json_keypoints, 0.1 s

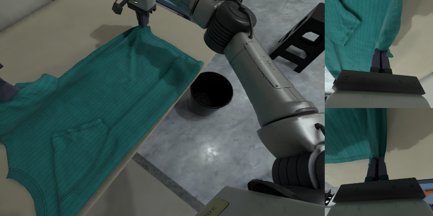R 699 -313 61, 1 0 -100, 96 29 1, 4. L 579 159 153, 1 0 -100, 96 29 0, 2. Base. Head -37 66. Camera 207 -36 464, 32 -24 -92, -60 -80 0
{"right": {"points": [697.6, -313.0, 180.5, 687.0, -316.5, 60.4, 710.4, -309.3, 60.6]}, "left": {"points": [578.3, 158.8, 272.7, 589.5, 161.8, 152.8, 568.4, 155.4, 152.7]}, "base": [0.0, 0.0, 0.000], "head": [-0.648, 1.157]}

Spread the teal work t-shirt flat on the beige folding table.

{"right": {"points": [691.2, -315.0, 182.1, 681.9, -316.9, 62.0, 701.1, -311.5, 62.1]}, "left": {"points": [557.3, 152.2, 276.3, 566.7, 155.3, 156.2, 547.5, 150.0, 156.3]}}
